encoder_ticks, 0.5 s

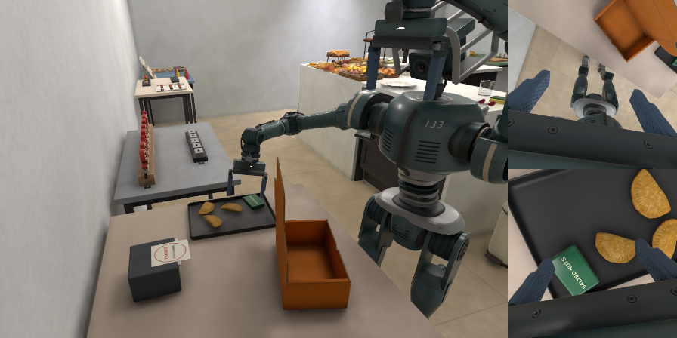R joints 38 68 -35 103 74 -81 -38, 476 -377 73, 28 12 -95, 87 -46 19, 110. L joints 152 8 -130 48 -29 115 -148, 437 125 524, 0 0 -100, 0 -100 0, 110. Torso joints 502. Base. Camera 1015 470 657, -51 -74 -44, -82 58 -3
2483,2822,1646,3222,2889,1128,1612,110,3776,2135,568,2594,1719,3358,361,110,502,0,0,2048

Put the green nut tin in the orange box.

2573,2797,1606,3202,2907,939,1474,110,3776,2135,569,2594,1719,3358,361,110,502,0,0,2048
